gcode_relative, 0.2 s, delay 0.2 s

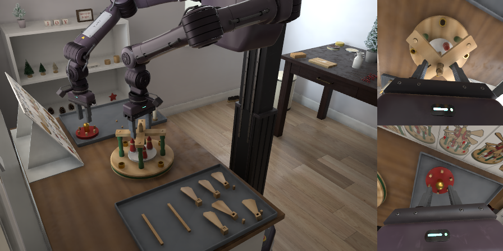R 569 -323 83, 0 0 -100, 41 -91 0, 40. L 454 -21 136, 0 0 -100, 97 26 0, 61. Base. Camera 884 911 747, -49 -71 -50, -83 56 2

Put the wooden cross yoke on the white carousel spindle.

T2 G91 G1 X-0.4 Y-0.1 Z0.0 A0.0 B0.0 C0.0 S75.3
